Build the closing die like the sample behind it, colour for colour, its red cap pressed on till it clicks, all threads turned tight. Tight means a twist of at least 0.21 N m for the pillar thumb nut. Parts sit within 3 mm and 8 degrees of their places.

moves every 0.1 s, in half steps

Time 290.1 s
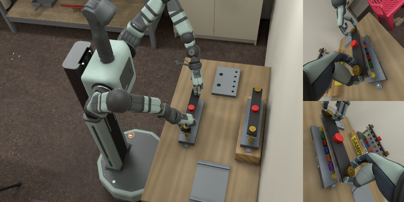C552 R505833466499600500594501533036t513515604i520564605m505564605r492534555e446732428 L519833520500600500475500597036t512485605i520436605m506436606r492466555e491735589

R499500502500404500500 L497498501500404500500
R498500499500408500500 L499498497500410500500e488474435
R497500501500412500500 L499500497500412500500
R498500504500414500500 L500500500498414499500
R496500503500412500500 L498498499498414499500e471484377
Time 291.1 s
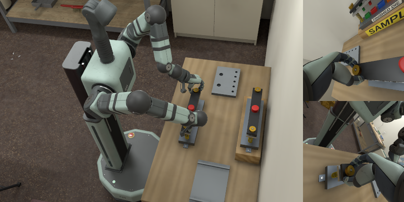C552 R505833466500600500445500583036t513515604i520564605m505563605r492534555e464742438 L520832520500600500412500453037t512485605i520436605m506436606r492466555e479729540

R497500505498402499500 L498498504500402500500
R497498505497438501500 L498500504499438502500
L498500504500478500500
R496498500500498500500
hold
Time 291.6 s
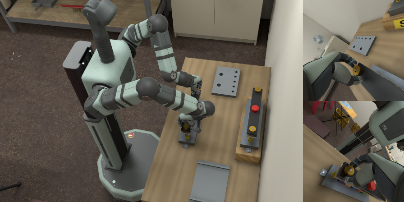C552 R505833466500600500413500549036t513515604i520564605m505563605r492534555e470743451 L520832520500600500444500417037t512485605i520436605m506436606r492466555e481734533

hold
hold
hold
hold
Rt500502500i500498500m500498500 Lt500497500i500502500m500502500
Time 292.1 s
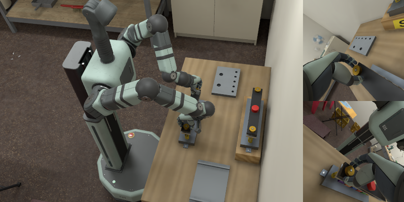C552 R505833466500600500413500549036t513515604i520564605m505564605r492534555e470743451 L520832520500600500444500417037t512485605i520436605m506436606r492466555e481734533

Rt500505500i500495500m500495500 Lt500494500i500505500m500506500
Ri500495500m500495500 Li500505500
Rt500504500i500495500m500495500 Lt500494500i500505500m500506500
Rt500504500i500495500m500495500 Lt500495500i500505500m500506500
Rt500504500i500495500m500495500 Lt500495500i500505500m500501500
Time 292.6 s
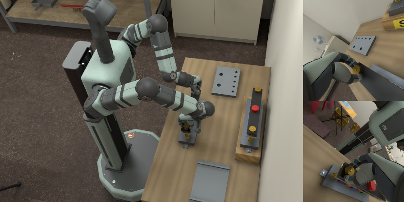C552 R505833466500600500413500549025t513520604i520557605m505557605r492534555e470743451 L520832520500600500444500417024t512479605i520442605m506443606r492466555e481734533

Rt500504500i500495500m500495500 Lt500500499i500505500
Rt500499500i500500499m500495500 Lt501489497i499505499m500507498r500500499
Rt500502499i500498499m500499499 L497500501t502478492i498510497m499513495r500500497
Rt501513497i499492498m500495498r500500499 Lt502477492i498510496
Rt502525492i498487497m499490495r500500497 Li498511496m499512495
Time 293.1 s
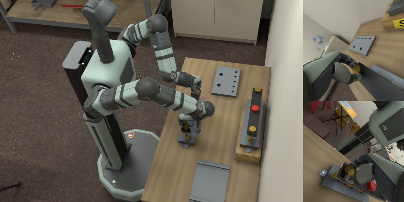C552 R505833466500600500413500549020t513522604i520555605m506554605r492534555e470743451 L520832520500600500444500417019t513477604i520444605m505445605r492466553e481734533

Rt502523493 Lr500500498
R497500501500508500500i498487496m499490496 L497498501500508500500r500500498
R497500501500546500500m500490496r500500498 L497498501500546500500r500500498e500486522
R499500502500586500500r500500498 L496500503500586500500
R497500501500606500500t504525490i498486495m500489495r500500498 L496498503500604500500r500500498
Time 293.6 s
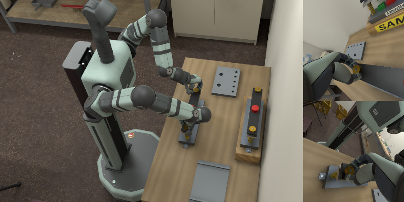C552 R505833466500600500442500582018t511523604i520555605m505552605r492534551e467743442 L520833520500600500413500450019t513476604i520444605m504445605r492466550e480731538

R497500501500608500500t505528488i498485494m499488494r500500498 L496498503500606500500t502477492i499512497
R497500501500602500500t506529488i498484495m499487494r500500498e442492425 L496498503498602499500t502475491i499514496m500513495r500499498
R497500501500596500500t507530487i497484494m499486493r500500498 L496498503498598499500t502471488i498516495m500515494r500499498
R496500503500590500500r500501498 L497498501500590500500i497517494m500515493
R496500503498586499500m500487494 L497498501500586500500t501473488r500499499
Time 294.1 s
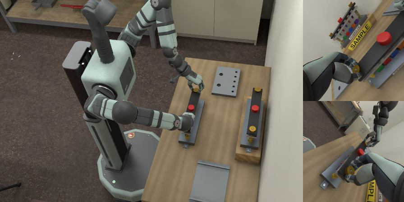C552 R505833466500600500531500595017t510523604i519554605m504552605r492534548e451739423 L519833520500600500408499539018t513475604i520444605m504445606r492465548e486726563

R499500502498584499500 L499498502500586500500t501479492i498513496m501513494r500499499
R497500501500588500500 L498498504500588500500e514528599
R497500501500592500500r499501499 L498498504500592500500t501480493i498512496m501512495e505522561
R497500501500592500500 L497498501501594498500t501477491i497513495m500513494
R496500503500592500500e521470551 L497498501501594498500
